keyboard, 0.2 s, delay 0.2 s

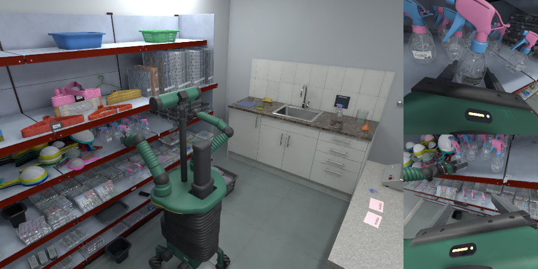R -254 841 1966, -80 59 15, 19 0 98, 110. L -685 959 2026, -34 24 91, 94 0 35, 69. Base. Camera 2021, 0 42 91, 100 0 0

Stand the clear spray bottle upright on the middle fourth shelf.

R> x1 L> x5
